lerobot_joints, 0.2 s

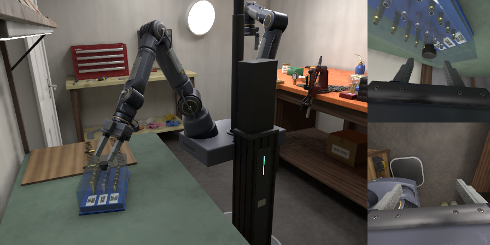R joints 51 -12 38 79 -12 106 -17, 302 -347 408, 0 0 -100, 0 -100 0, 110. L joints 59 7 -60 115 -90 -13 -81, -129 651 137, -27 61 -74, -92 -40 0, 60. Torso joints 527. Base. Camera -1065 839 547, 84 -45 -31, -48 -87 -4
{"right_j1.pos": 50.5, "right_j2.pos": -12.5, "right_j3.pos": 38.1, "right_j4.pos": 79.5, "right_j5.pos": -12.4, "right_j6.pos": 105.6, "right_j7.pos": -16.6, "right_grip.pos": 100, "left_j1.pos": 59.4, "left_j2.pos": 6.6, "left_j3.pos": -60.4, "left_j4.pos": 115.3, "left_j5.pos": -90.3, "left_j6.pos": -12.9, "left_j7.pos": -81.3, "left_grip.pos": 54, "t1.pos": 527.3, "forward.pos": 0.0, "left.pos": 0.0, "turn_left.pos": 0.0}

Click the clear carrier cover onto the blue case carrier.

{"right_j1.pos": 50.5, "right_j2.pos": -12.5, "right_j3.pos": 38.1, "right_j4.pos": 79.5, "right_j5.pos": -12.4, "right_j6.pos": 105.6, "right_j7.pos": -16.6, "right_grip.pos": 100, "left_j1.pos": 55.9, "left_j2.pos": 0.7, "left_j3.pos": -60.9, "left_j4.pos": 117.0, "left_j5.pos": -105.1, "left_j6.pos": -8.3, "left_j7.pos": -69.6, "left_grip.pos": 54, "t1.pos": 527.2, "forward.pos": 0.0, "left.pos": 0.0, "turn_left.pos": 0.0}
